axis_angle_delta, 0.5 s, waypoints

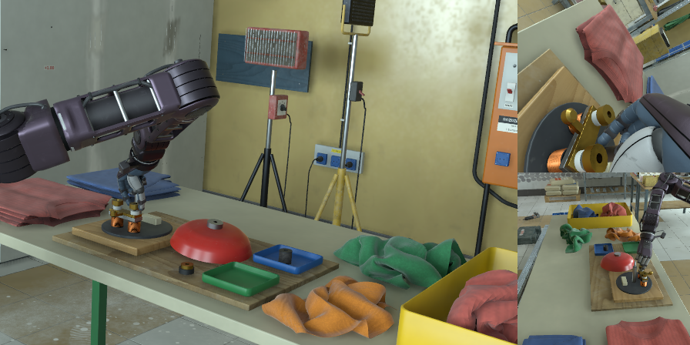R 497 -52 105, 26 -6 -97, 21 98 0, 19, tips 12 17 104, 13 61 105, 5 36 62, -8 34 54, -18 33 49. Base. Camera -644 -1062 505, 84 51 -20, 53 -84 7

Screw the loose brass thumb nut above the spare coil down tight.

position: 0.0 -0.1 -0.1; rotation: 0.00 0.00 1.00 43.0; gripper: 1.9; thumb: 0.0 0.0 0.0; index: 0.0 0.0 0.0; middle: 0.0 0.0 0.0; ring: 0.0 0.0 0.0; little: 0.1 0.0 0.1
base: 0.0 0.0 0.0
